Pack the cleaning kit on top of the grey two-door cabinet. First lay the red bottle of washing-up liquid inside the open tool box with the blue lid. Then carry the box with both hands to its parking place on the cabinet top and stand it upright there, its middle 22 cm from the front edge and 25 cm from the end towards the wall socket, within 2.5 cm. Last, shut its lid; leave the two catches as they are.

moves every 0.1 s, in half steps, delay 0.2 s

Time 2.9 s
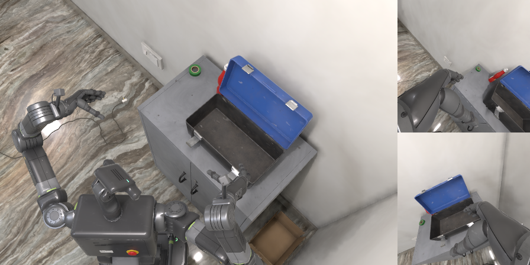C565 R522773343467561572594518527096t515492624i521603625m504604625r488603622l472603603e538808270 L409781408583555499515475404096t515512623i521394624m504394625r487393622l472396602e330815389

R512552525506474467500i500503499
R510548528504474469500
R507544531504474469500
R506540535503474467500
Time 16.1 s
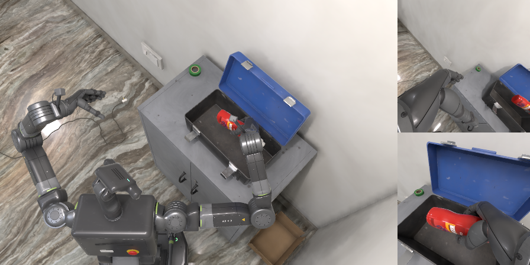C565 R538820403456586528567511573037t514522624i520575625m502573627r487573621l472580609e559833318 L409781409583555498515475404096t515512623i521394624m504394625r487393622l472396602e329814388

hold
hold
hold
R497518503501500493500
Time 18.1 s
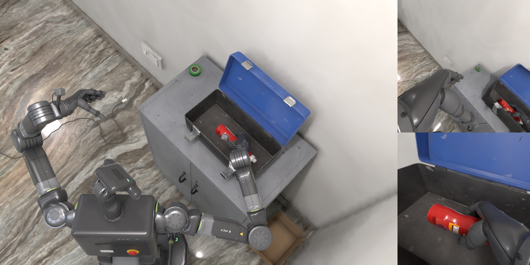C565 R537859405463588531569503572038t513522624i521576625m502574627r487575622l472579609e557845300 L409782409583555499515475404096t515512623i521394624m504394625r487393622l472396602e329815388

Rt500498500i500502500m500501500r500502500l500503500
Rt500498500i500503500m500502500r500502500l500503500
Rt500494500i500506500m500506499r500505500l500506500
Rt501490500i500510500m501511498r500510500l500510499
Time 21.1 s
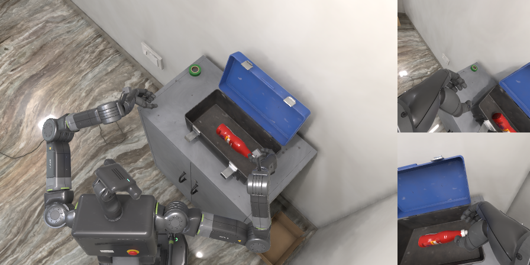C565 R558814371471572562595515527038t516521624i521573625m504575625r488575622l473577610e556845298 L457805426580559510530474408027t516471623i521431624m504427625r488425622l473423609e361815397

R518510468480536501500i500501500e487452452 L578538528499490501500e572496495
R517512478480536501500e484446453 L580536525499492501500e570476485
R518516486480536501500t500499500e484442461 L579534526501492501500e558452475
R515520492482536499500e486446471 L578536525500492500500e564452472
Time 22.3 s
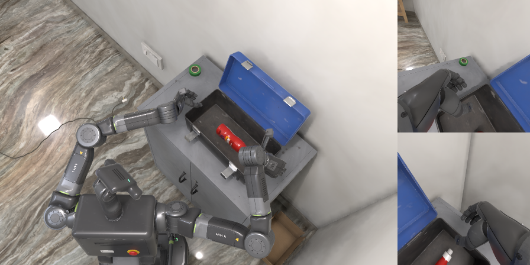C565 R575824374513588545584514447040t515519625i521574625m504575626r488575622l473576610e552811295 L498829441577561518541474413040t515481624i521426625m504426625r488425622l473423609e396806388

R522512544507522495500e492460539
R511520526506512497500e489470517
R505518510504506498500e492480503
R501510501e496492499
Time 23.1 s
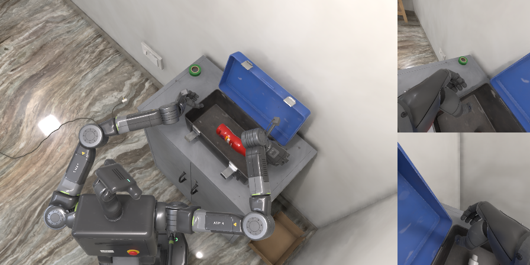C565 R581829384524585546574515434040t515519625i521574625m504575626r488575622l473576610e549801302 L499830441577561518541474413040t515481624i521426625m504426625r488425622l473423609e397807388

R497496497
L497496497
L496494496
hold
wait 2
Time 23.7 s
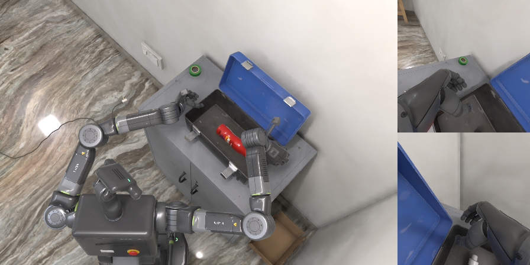C565 R581829384524585546574515434040t515519625i521574625m504575626r488575622l473576610e549801302 L498830441577561518541474413040t515481624i521426625m504426625r488425622l473423609e396806388

R496514496e497496492 L496510496
R493534493e492490488 L494524492
R494552492e498500487 L494538492
R497558494t500503500i500497500m500496500r500497500l500499500 L497544494t500496500i500503500m500503500r500503500l500502500
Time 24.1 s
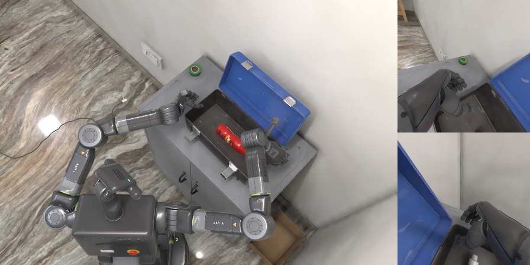C565 R581832384524585546574515434040t515519625i521574625m504575626r488575622l473576610e548799301 L498832440577561519541474413040t515481624i521426625m504426625r488425622l473423609e396807389

R499556499t500506500i500495500m500494500r500495500l500497500 L499542499t500494500i500505500m500505500r500505500l500504500
R499548499i500495500m500494500r500495500 L499536499i500505500r500505500l500504500
R496534499t500505500i500496500r500496500l500497500 L496524499t500499500i500502500m500502500r500505500l500505500
R497520497t501508498i500496499m500497499l500496500 L494516497t500492498i500504499m500502499r500503500
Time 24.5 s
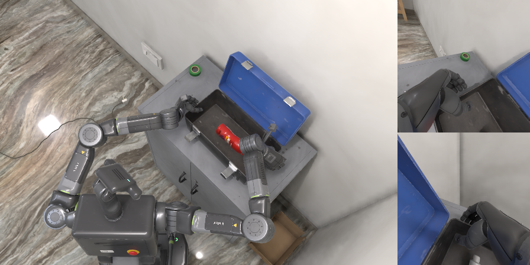C565 R581844384524585546574515434031t515524625i521570625m504569626r488570622l473574610e550802300 L498841440577561518541474413031t515476624i521430625m504430625r488429622l472427609e395811390

R497508497t500501500i500498500m500499500l500500499 Lt500499500i500502500m500502500l500501500
Rl500498500 Lt500493499i500504500l500501500
L500498497t501486496i500508498m500504499
Rt500501500i500498500m500497500r500497500l500497500 Lt500499500i500502500m500503500r500503500l500504500
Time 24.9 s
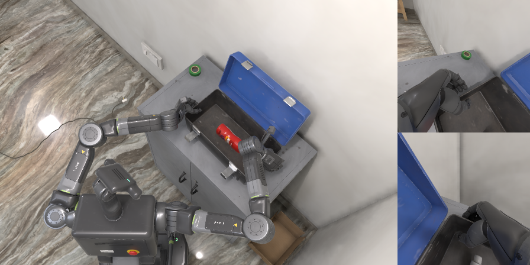C565 R581847383524585546574515434025t515527624i521567625m504567626r488568622l473572609e550803300 L498843440577561519541474413024t515472624i521433625m504432625r488432622l472429609e394812391

Rt500505500i500495500m500494500r500495500l500495500 Lt499501502i500503501m500504501r500505500l500505500
Rm500494500r500495500l500495500 Lt499504502m500503501r500505500l500505500
Rt500504500i500495500m500494500r500495500l500495500 Lt500499501i500504500m500504500r500505500l500506500
Rt500504500i500495500m500494500r500495500l500495500 Lt500496500i500506500m500505500r500505500l500506500
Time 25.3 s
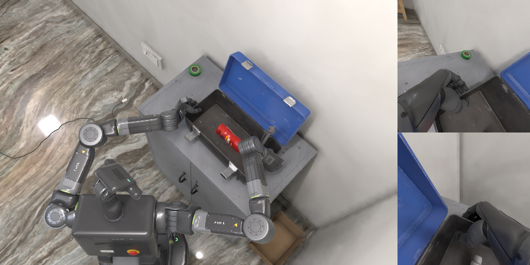C565 R581847384524586546574515434018t515530624i521563625m504562626r488564622l473567609e550803300 L498843440577561518541474413016t515469624i521438626m504436626r488437622l472434609e394812391

Rt500504500i500495500m500494499r500495500l500495500 Li500506500m500505500r500505500l500506500
Rt500504500i500499500m500499499r500495500l500495500 Lt500496500i500506500m500505500r500505500l500506500
Rt500504500r500495500l500494500 Lt500496500i500502499m500505500r500505500l500506500
Rt500504500r500495500l500494500 Lt500496500i500501499m500505500r500505500l501505500
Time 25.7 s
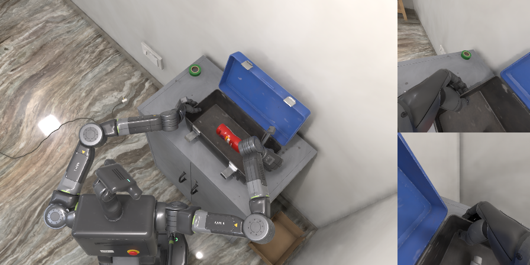C565 R581847383524586546574515434010t515535624i521559626m504559626r488558622l472561609e550803300 L498843440577561519541474413007t515465624i521443626m504442625r488442622l472442609e394812391

Rt500505500r500500499l500494500 Lt500501500m500505500r500505500
Rt500505500r500500499 Lt501491497i500508498m500503498r500505500l500503500
R497498500t500505500l500499500 Lt502478491i499514495m500506496r500504498
Rt500503499i500497499m500498500l501501499 Lt504467484i498519492m501508495r501506497
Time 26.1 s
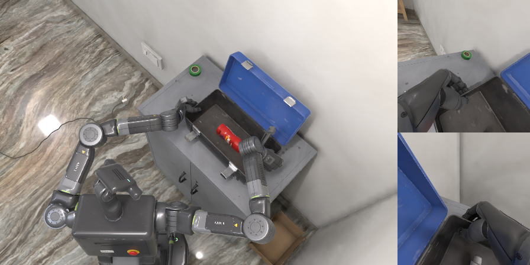C565 R581847383524586546574515434005t515540625i521560626m504559625r487558622l472555610e550803300 L498843440577561519542474413004t515463624i521444625m504445626r487447622l473447610e394812391

Rt501512494i500491497m501496498r500498499 Lt504468483i498519491m501509495r501506497
Rt503523488i499485495m501492497r501496498 Lt504469484
Rt504530483i499482492m501490495r501495498l500499500
Rt504528485
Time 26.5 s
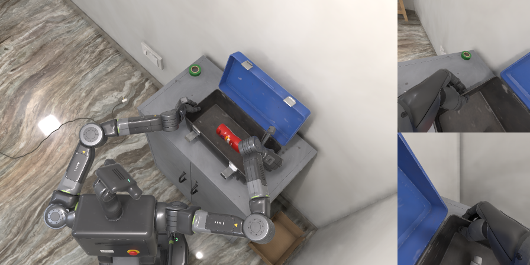C565 R581847383524586546574515434000t516544623i521558625m504558625r487557621l473556609e550803300 L498844440577561519542475413000t516460623i522446625m505445625r487448622l472448610e394812391

Ri500482492
Rl501498500
hold
Ri497483493
hold
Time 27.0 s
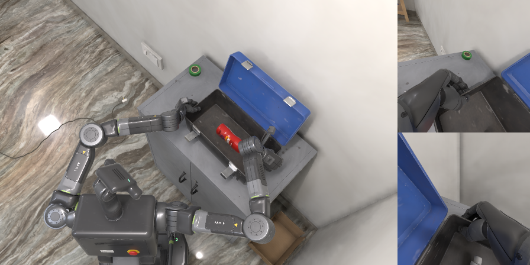C565 R581847383524586546574515434000t517544623i524557625m504557625r488557621l473554609e550803300 L498844440576562520542475413000t517460623i523446625m505445625r487448622l472448610e395812391

R497490500 L497492497
R497484500 L497484497
R496474499 L497474497
R497462497 L498462496
R496454496 L495456493
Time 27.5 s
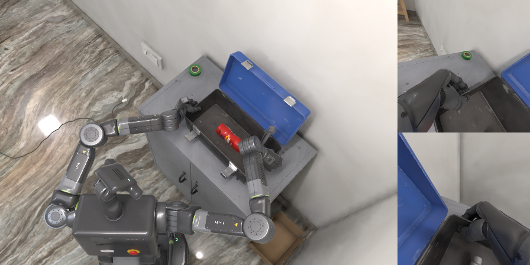C565 R581847384523586545574515434000t516544623i522558625m504558625r488557621l473554609e550802300 L498843441576562519543475413000t516460623i523446625m505445625r487448622l472448610e395811391

R494454495 L495458493
R494458495 L495462493
Lt502470485i496519491r501506497
R497480497 L497484494
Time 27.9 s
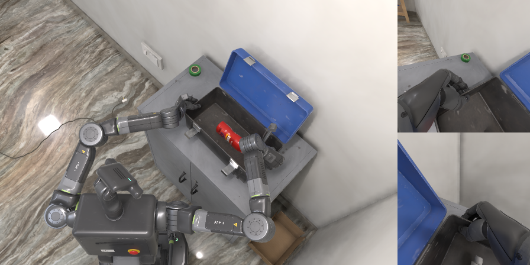C565 R581841383523586545574515434000t516544623i522558625m504558625r488557621l473554609e549801300 L498837440576562519543475413000t516460623i524446625m505445625r487448622l472448610e395809390

hold
hold
R489484506 L489488506
R480484519 L480488516e489498503
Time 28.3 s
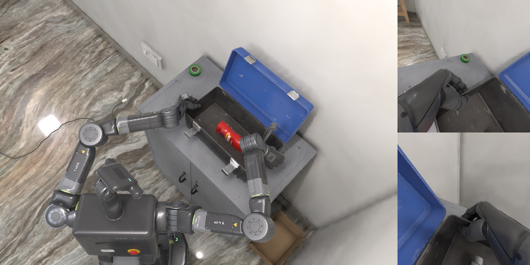C565 R581840383523586545574515434000t516544623i522558625m504558625r488557621l473554609e549800300 L498836440576562519542475413000t515460623i521445625m505445625r487448621l472448610e395809390

R469486537i498482492m500491496l502498499 L467490533
R461486548 L460490544500500497500
R453486560e492468563 L450490557
R448486569504500498500e481454572 L443488565
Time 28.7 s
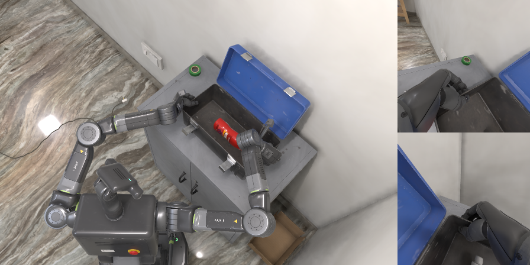C565 R576840390523586545574515434000t516544623i523557625m504558625r488557621l474554609e550800307 L493837446576562520543475413000t515460623i521445625m505445625r487448621l472448610e392809391

R444484573504498498500e475454578 L438488568500500494500
R441486573e475464580 L438488568
R442488572504498498500e470464583 L439488569
R444490570 L442488566
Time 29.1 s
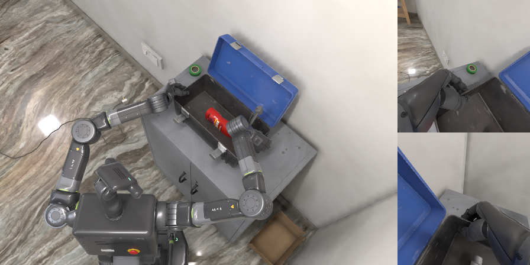C565 R566840405523586545574515435000t516544623i523557625m504557625r488557621l474554609e545791322 L482837460576562520544475414000t515460623i521445625m505445625r487448621l472448610e385812394

R450494563e471482574 L449492559500500497500
R457498553504498498500e479496565 L455496549
R468508535 L467506533
R477512519 L477512517
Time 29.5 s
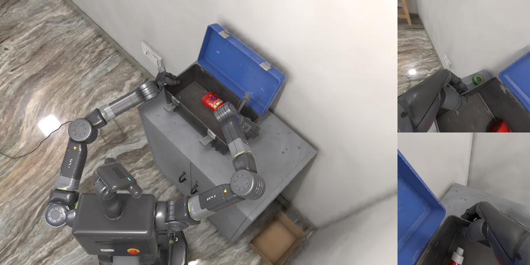C565 R556841418522586546575515435000t516544623i523557625m504557625r488557621l474554609e539787336 L472838474575562520544475414000t515460623i521445625m505445625r487448621l472448610e383815395

R486516506 L487516505
R493514502504500498500 L493512499
R496510499t505528485i497482492r500497499l500499499 L496510496
R497512497500500500500t503522490i497486494m501494497r500498499 L498514496t502477490i499515494m500507497r501505498
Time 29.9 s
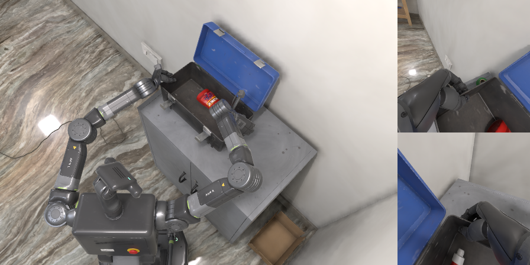C565 R553845422522586547575515436000t516544623i523557625m504557625r488556621l474554609e538787340 L469842477576562521544475414000t515460623i521445625m505445625r487448621l472448610e381818397

Rt501508497i499495498m500498499r500499500l500499500 Lt501492497i500505498m500502499r501502499
Rt500499500i500501500m500501500r500501500l500501500 Lt500501500i500499500m500499500r500500499l500499500
Rt500499500i501501500m500501500r500501500 Li500499500r500499499l500498500
Rt500498500i501502500m500502500r500502500l500502500 L500500494t500501500i500498500m500498500r500499500l500497500
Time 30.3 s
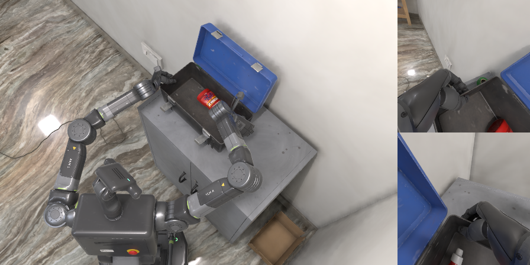C565 R553847422523585547575515436001t516543624i523558625m504558625r488557621l474554609e538788341 L469843477576561521544475414002t515461624i521444625m505444625r487447622l472448610e381819397

Rt500498500i500502500m500502500r500502500l500503500 Lt500502500i500498500m500498500r500498500l500497500
Rt500492500i500505500m500506500r500506500l500507500 Lt500506500i500494500m500494500r500495500l500494500
Rt500486501i500512500m500511500r500509500l500510501 L500500497500500500500t500512500i500488499m500487500r500488500l500484500
Rt500484501i498512500m500511500r500510500l499513501 Lt500513501i500485499m500486500r501487500
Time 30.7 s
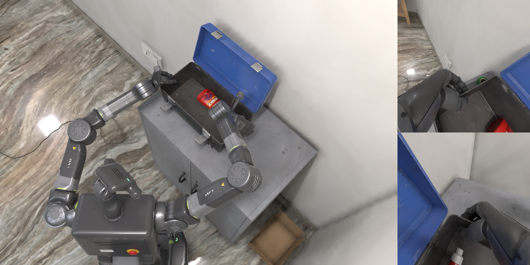C565 R553847422522585547575515436008t516539624i523562625m504562625r488560621l474558609e538788341 L469844476577561520543474414008t515464624i521441626m505441625r487444621l472444609e381820397

Ri498506500m500506500r500508500l500510500 Li500491500m499491500r501490500
Rt499494500l499508500 Lr500493500l501493499
Lr500496500
Rt500498500 Li500501500r500498500
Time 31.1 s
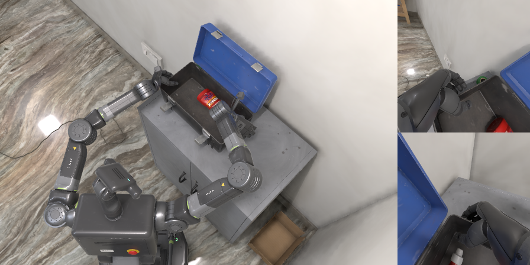C565 R553847422522586547575515436033t515524624i521572625m504572625r488571621l473572609e538788341 L470844477577561520543474414033t515477625i521428625m504428625r488430621l472429609e381820397

Rt500499500 Ll500499500
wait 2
R499474499 L497476497
R499448499 L497456497
R500414497 L494428497
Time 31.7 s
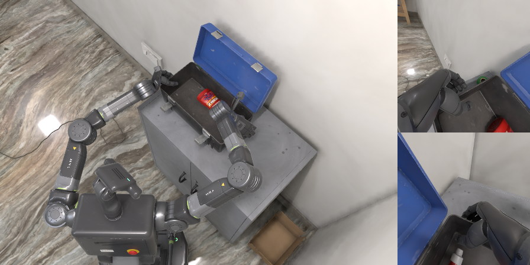C565 R553847422522586547575515436034t515523624i521571625m504571625r488572621l472574610e538787341 L470844477577561520543474414034t515477625i521429625m504428625r487428621l473426609e381819397

R503398494504496498500t500497500i500503500m500503500r500503500l500502499 L486418498e512462484
R512410490514486499500t500491500i500508500m500508500r500508500l500508500 L459428500e484464494
R525438482521478500500t500486500i500514500m500513500r500513500l500513500 L428450505e448476504
R533460479524472500500t500483500i500516500m500516500r500515500l501512500 L408468508e424490509
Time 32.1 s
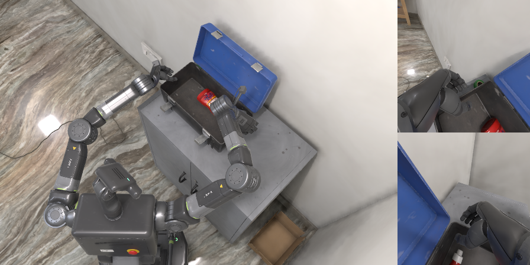C565 R554831422522585549577516438037t515521624i521573625m504573625r488573621l472575609e537783335 L468830477577561520543474414034t515477625i521429625m504428625r487428621l473426609e381812395

R533462482525470499500t500482500i500517500m500517500r500517500l501512498 L408474508e424494506
R532464483528470499500t500484500i499513500m500516500r500516500l500511496 L420478508e438496503
R530464484528470499500i500510500l500509496 L435480506e453498501
R529466486527470497500l499507497 L453486504e469496499
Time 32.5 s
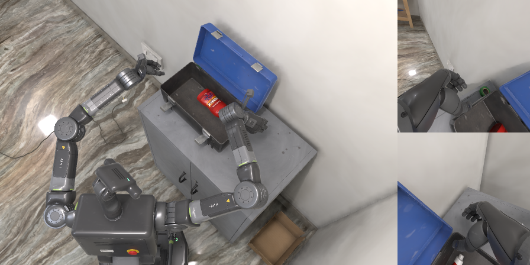C565 R560822419510575565587526457077t515501625i521593626m504593625r488593622l473592608e547794320 L451825479577561521544474414034t515477625i521429625m504428625r488428621l473426609e366811396

R526470489527472497500r500502500l499505498e541596467 L466492502e479500500
R524470495527472497500l499504498e539608481 L480492501
R520474499527472497500e534620501 L490496499
R514476505525472496500e528638531
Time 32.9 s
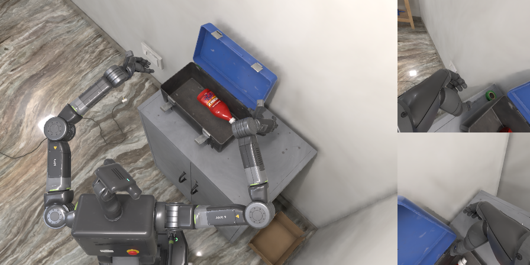C565 R566815417495561579593531482092t515493625i521600626m504600625r487601622l472599605e555813312 L443822479577561521544474414034t515477625i521429625m504428625r488428621l473426609e361810396

R509478511525472496500e516660577
R505480515525474496500
R508486518528474499500
R512482516531476499500
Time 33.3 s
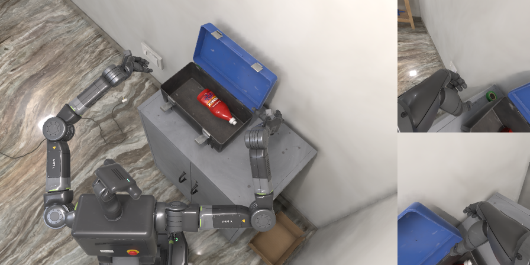C565 R568810419479547586595530506092t515493625i521600626m504600625r487601622l473598606e558841324 L442822479577561521543474414034t515477625i521429625m504428625r488428621l473426609e360811396

R513484515531474499500 L497496494
R515482516531476499500
R499498499500500500500 L497498497
hold
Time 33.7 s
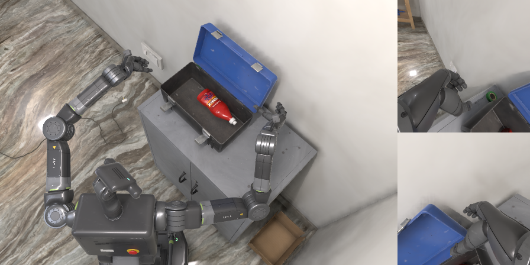C565 R569808422469535589594527522092t515493625i521600626m504600625r487601622l473598606e557850330 L442822480577561521543474414034t515477625i521429625m504428625r488428621l473426609e360810396

hold
hold
hold
Re501496496
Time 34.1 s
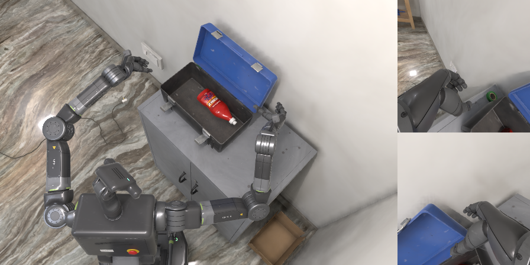C565 R569808422469535589594527522092t515493625i521600626m504600625r487601622l473598606e557850330 L442822480577561520543474414034t515477625i521429625m504428625r488428621l473426609e360810396

R498498496e505486480
Re508474461
Re508470459
Re506474467
Re505478474
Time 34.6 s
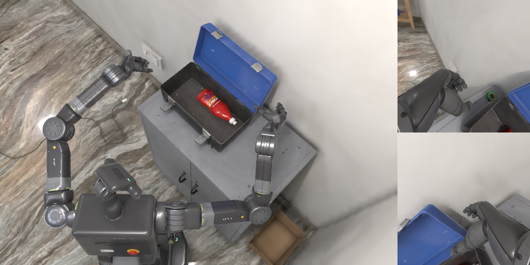C565 R570808422469535589594527522092t515493625i521600626m504600625r487601622l473598606e558846324 L442822479577561520543474414034t515477625i521429625m504428625r488428621l473426609e360810396

R499498499e503482479 L499498499
Re502486483
hold
Re501488490
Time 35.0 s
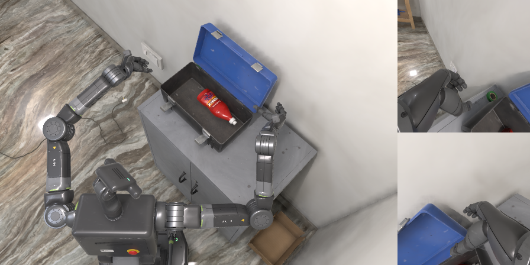C565 R570808422469535589594527522092t515493625i521600626m504600625r487601622l473598606e559843320 L442822480577561520544474414034t515477625i521429625m504428625r488428621l473426609e360810396

L497500497
Re502486489
hold
Re502492491
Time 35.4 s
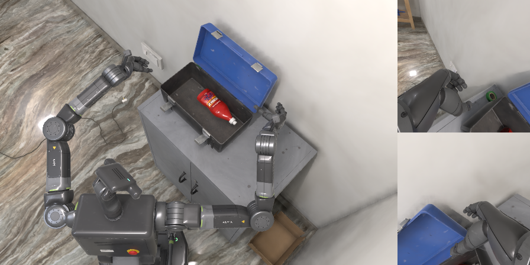C565 R570808422469535589594527522092t515493625i521600626m504600625r487601622l473598606e559841318 L442822479577561520543474414034t515477625i521429625m504428625r488428621l473426609e360810396

hold
Re502492491
hold
hold
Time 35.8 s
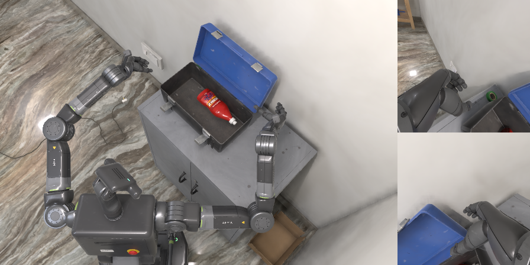C565 R570808422469535589594527522092t515493625i521600626m504600625r487601622l473598606e559840317 L442822480577561520543474414034t515477625i521429625m504428625r488428621l473426609e360810396

Re500494494 Le503502503
hold
hold
hold
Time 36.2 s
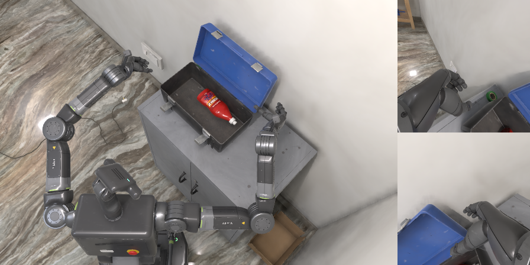C565 R570808422469535588594527522092t515493625i521600626m504600625r487601622l473598606e559838316 L442822480577561520543474414034t515477625i521429625m504428625r488428621l473426609e360810396

R497496497
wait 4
R497492497 L498492496
R498484496e500490497 L498482496e510504501
R498470493501500499500e500476494 L497468494e514502497
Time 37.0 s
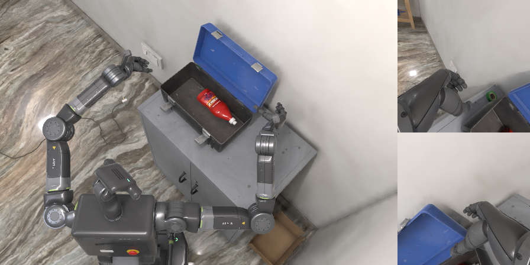C565 R569808422469535589594527522092t515493625i521600626m504600625r487601622l473598606e559838316 L442822479577561520543474414034t515477625i521429625m504428625r488428621l473426609e360810396

R498458493e500460492 L497458494501500499500e518492495
R495448493e500450492 L498448493503500500500e525482490
R497446494e500444492 L498446496e529478489
R497448497501500501500e500444492 L499450499e529474489
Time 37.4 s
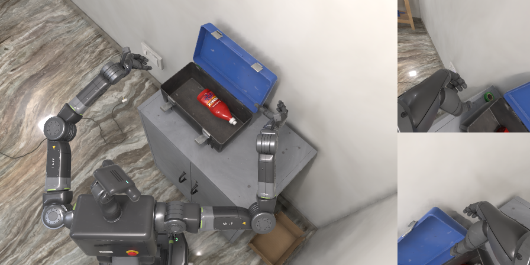C565 R569800421469535589594527522092t515493625i521600626m504600625r487601622l473598606e559831314 L442814479577561521543475413034t515477625i521429625m504428625r488428621l473426609e363808395

R497458500e500450492 L497460500e523472486
R497464500500500500500e500456492 L497464500e519472488
R499464499e500458492 L497464497e518472489
R497468497e500460492 L497468497e518474489
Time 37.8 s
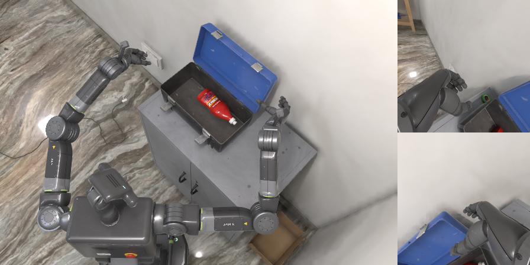C565 R569791421469534589594527522092t515493625i521600626m504600625r487601622l473598606e559821313 L442805479577561521543475413034t515477625i521429625m504428625r488428621l473426609e368803392

R497466497e499460489 L498468496e518472489
R497464497e499456489 L499464499e519468488
R499460499e499450489 L497462497e521464486
R499456499e499444489 L497458497e523460486
